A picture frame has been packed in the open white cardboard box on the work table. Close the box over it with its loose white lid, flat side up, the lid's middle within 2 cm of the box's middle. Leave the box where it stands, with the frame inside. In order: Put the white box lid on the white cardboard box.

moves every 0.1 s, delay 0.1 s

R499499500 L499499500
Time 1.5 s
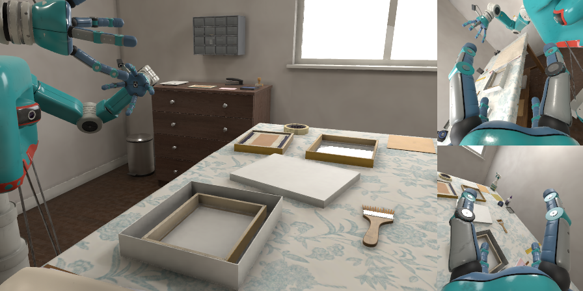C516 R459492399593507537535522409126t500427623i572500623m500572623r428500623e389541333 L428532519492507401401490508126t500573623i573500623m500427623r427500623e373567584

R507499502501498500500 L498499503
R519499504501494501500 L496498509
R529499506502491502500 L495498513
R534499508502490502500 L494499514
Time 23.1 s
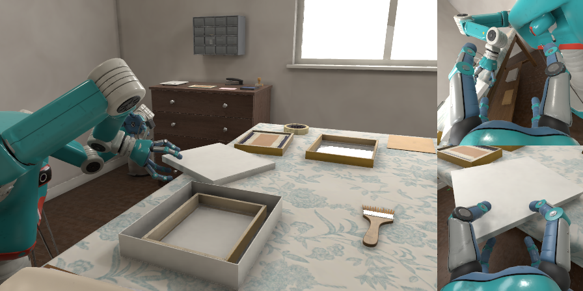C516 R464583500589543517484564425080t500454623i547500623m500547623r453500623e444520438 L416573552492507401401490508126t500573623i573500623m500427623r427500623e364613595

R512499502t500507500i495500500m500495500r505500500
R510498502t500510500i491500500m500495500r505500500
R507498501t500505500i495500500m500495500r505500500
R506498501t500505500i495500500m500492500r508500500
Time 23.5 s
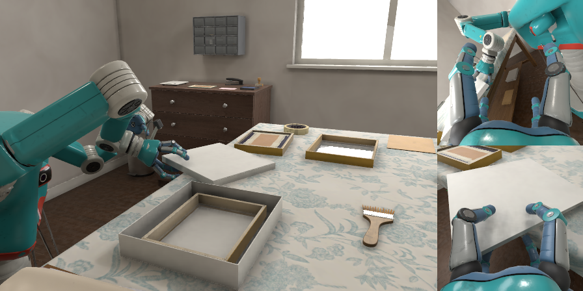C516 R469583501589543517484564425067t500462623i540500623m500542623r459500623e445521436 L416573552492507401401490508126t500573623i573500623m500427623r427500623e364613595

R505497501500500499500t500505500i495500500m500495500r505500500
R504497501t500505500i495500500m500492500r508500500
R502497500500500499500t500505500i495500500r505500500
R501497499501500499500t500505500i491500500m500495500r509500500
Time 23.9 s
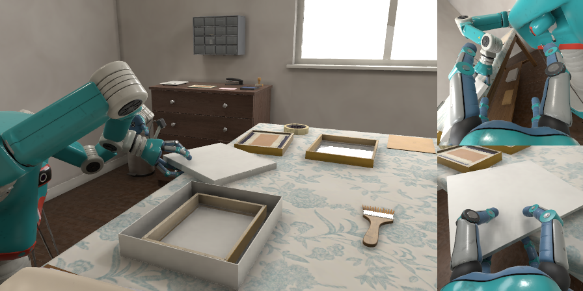C516 R471583501589542517484564424053t500467623i535500623m500533623r466500623e445521436 L416573552492507401401490508126t500573623i573500623m500427623r427500623e364613595

R500496500501500498500t500505500i494500500m500495500r505500500
R500496500t500505500i491500500m500495500r505500500
R499496500500499498500t500505500m500495500r505500500
R499496499t500505500i494500500m500492500r505500500
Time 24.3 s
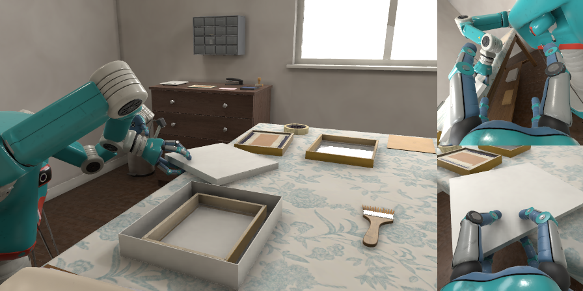C516 R471582501590540517486565425041t500473623i526500624m500528623r472500623e445521436 L416573552492507401401490508126t500573623i573500623m500427623r427500623e364613595

R499496500500500499500t500505500i494500500m500495500r506500500
R499496500500500499500t500505500i494500500m500495500r506500500
R499496500501500498500t500505500i494500500m500495500r506500500
Rt500501500i499500499m500495500r500500499
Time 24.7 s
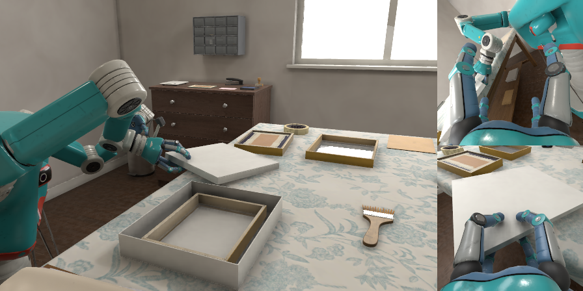C516 R471581501591538518488565425031t500479623i522500624m500522623r477500624e445520436 L416573552492507401401490508126t500573623i573500623m500427623r427500623e364613595

Rt500507497i488500495m500490496r510500496
Rt500515492i475500486m500479488r522500488
Rt500523486i465500476m500470479r532500480
Ri464500474r525500484
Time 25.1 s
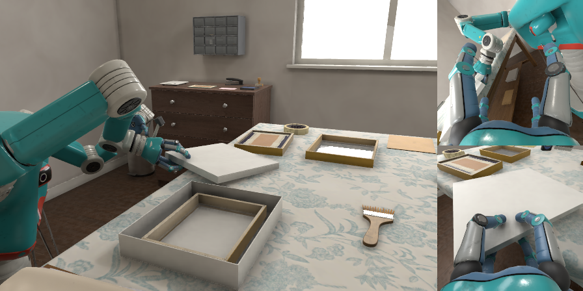C516 R472580501592536518489566425019t500482622i521500623m500515620r490500617e445520436 L416573552492507401401490508126t500573623i573500623m500427623r427500623e364613595

Ri465500476m501476485r514500494
Rt500521487m502481488r505499500
Ri465499476m502482489r504499502
Ri465499476m503482489r506499499
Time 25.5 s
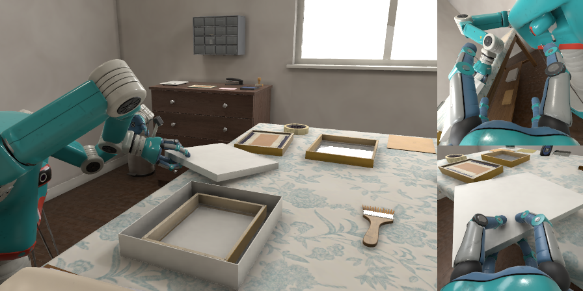C516 R472580501593533518491566426015t500483621i520500623m500512618r491500618e444520437 L416573552492507401401490508126t500573623i573500623m500427623r427500623e364613595

Rt501520487i465499475m503482489r509499496
R500497499500501504500t501520487i465499475m504482489r511498494
R502489500500501501500t501521487i465498475m504482489r510498495
R503481501501501499500t501520488i463498472m505482489r509498497
R504475500502502498500t501518489i464498472m505482489r506498498
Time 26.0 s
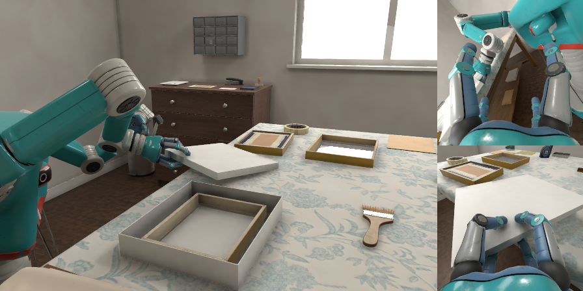C516 R472576502594530518493567426012t500487620i517500622m500511618r493500616e443518437 L416573552492507401401490508126t500573623i573500623m500427623r427500623e364613595

R505471498502503497500t501516490i466498472m505482489r505498498e492485493
R504467495502504498500t501513490i468498472m505483489r506498497
R503464490501505499500t501511492i471498474m505485490r507498496
R502463486500507500500t501510493i473498476m505488493r510498494
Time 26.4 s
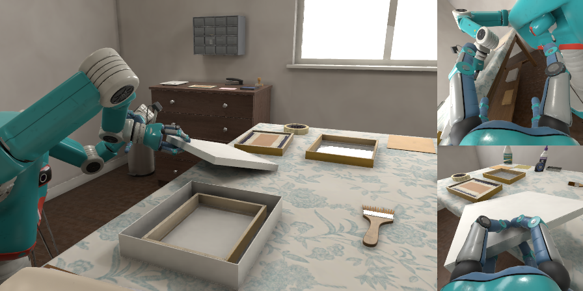C516 R474564500596524515494569428001t500492617i510500619m500506616r492500618e440512433 L416573552492507401401490508126t500573623i573500623m500427623r427500623e364613595

R500467481499509500500t501510493i473498476m505488493r510498495
R500472475499511501500t501510493i474498476m505488493r510498495
R501479469499513501500t501510493i474498476m505488493r510498495
R501485464499515500500t501510493i474498476m505488493r510498495
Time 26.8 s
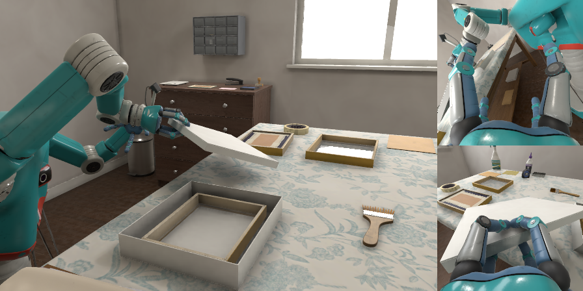C516 R475551491597525501483569429001t500492617i509500619m500507616r492500618e437506426 L416573552492507401401490508126t500573623i573500623m500427623r427500623e364613595

R501491461498516500500t501511492i473498475m505489493r510498494e491488490
R501493459499517500500t501511492i473498475m505489493r510497494e487485491
R501494458499518499500t501511492i473498475m506489493r510497494e486486492
R502496457499518499500t501511492i473498475m506489493r510497494e488489492
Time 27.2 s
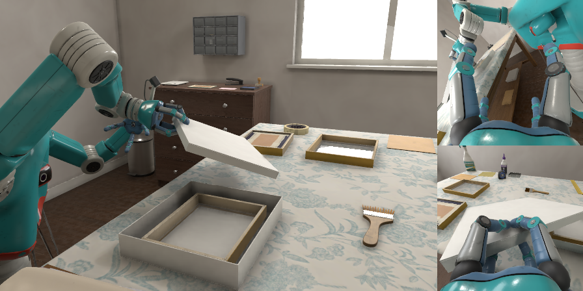C516 R476548473594525478466567434001t500492617i509500619m500507616r492500618e432501421 L416573552492507401401490508126t500573623i573500623m500427623r427500623e364613595

R502496458499518500500t501511492i473498474m506489493r510497494e494493490
R501495457499519500500t501511492i473498474m506489493r510497494e499498487 L499498499
R502495458499518500500t501511492i473498474m506489493r510497494e501501486
R503496458498518500500t501511492i473498474m506490494r510497494
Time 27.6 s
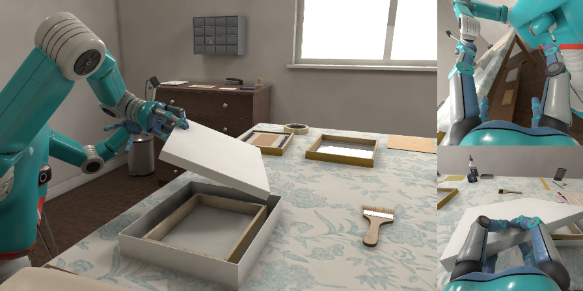C516 R477547454585525453450567445001t500492617i509500619m500507616r492500618e431499415 L416573552492507401401490508126t500573623i573500623m500427623r427500623e364613595

R502496458498518499500t501511492i473498474m506490494r510497494
R501497460499517499500t501511492i473498474m506490494r510497494e497498488
R502498464499515500500t501511492i473498474m506490494r510497494e493495492
R501498469499513500500t501511492i473498473m506490494r510497494e496497492
